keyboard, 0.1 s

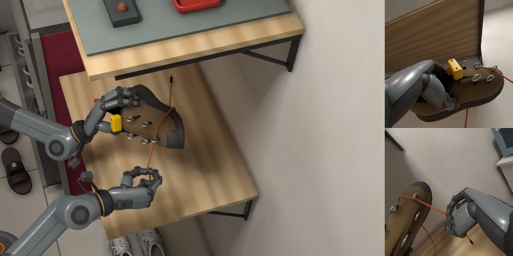R -30 1356 855, 37 21 90, 92 2 -38, 0, tips 17 39 107, 24 49 108, 6 45 63, -14 42 56. L -78 1313 997, 100 -1 5, 3 92 -38, 58, tips 17 -9 124, 27 -82 125, 6 -86 125, -16 -88 121. Camera 1558, 4 81 59, 100 -5 0

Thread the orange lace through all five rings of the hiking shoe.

R> a1 f5 s8 q1 L> d1 r10 w2 x15
